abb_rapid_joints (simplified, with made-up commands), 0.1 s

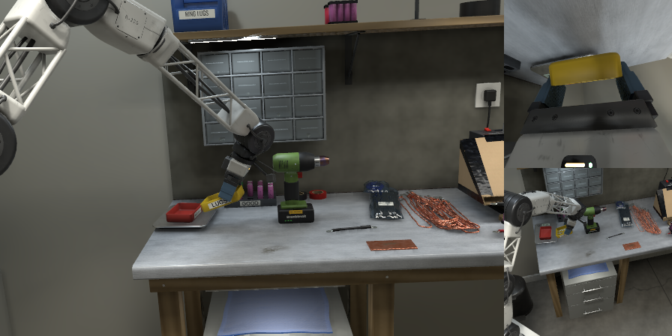R joints -4 17 16 96 23 68 46, 810 118 120, -26 34 -90, -81 -59 1, 85. Camera -94 -948 504, 67 71 -22, 72 -69 -5
MoveAbsJ [-3.7,17.1,15.8,96.0,22.8,67.7,45.7], v10, fine, tool0;
g_MoveTo 84.5;

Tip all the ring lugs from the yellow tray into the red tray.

MoveAbsJ [-7.4,17.1,15.8,95.4,21.9,64.7,49.9], v300, fine, tool0;
g_MoveTo 80.7;
